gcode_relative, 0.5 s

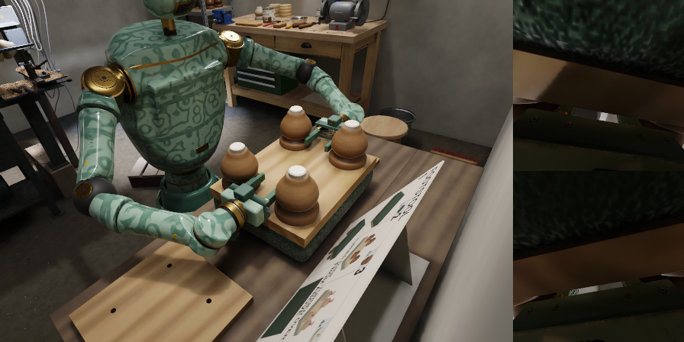R 577 -109 114, -1 100 1, -100 -1 0, 56. L 574 115 114, 1 -100 -1, 100 1 0, 56. Base. Camera 952 -550 568, -56 59 -58, 75 65 -7

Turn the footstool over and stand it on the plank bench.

T1 G91 G1 X-0.3 Y0.7 Z43.8 A-0.3 B-9.7 C0.0 S64.8
T2 G91 G1 X-0.1 Y-0.7 Z44.4 A0.2 B-9.9 C0.1 S64.0
